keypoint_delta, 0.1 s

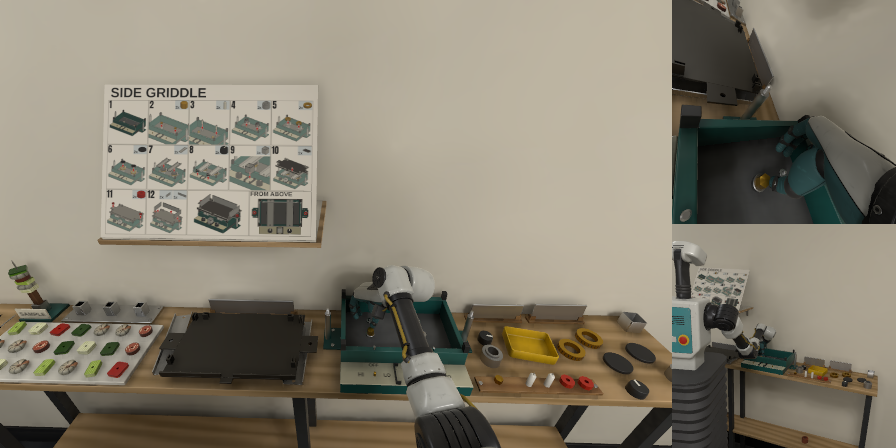R 76 624 594, -6 99 9, -73 -10 68, 34, tips 12 16 125, 24 65 125, 7 66 125, -10 40 65, -21 39 59. Base. Head -13 28. Camera 680, 0 49 87, 100 0 0

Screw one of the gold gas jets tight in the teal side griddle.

R507511500490499500500500491t524508498i500500500m500500500r500500500l500500500 B500500500
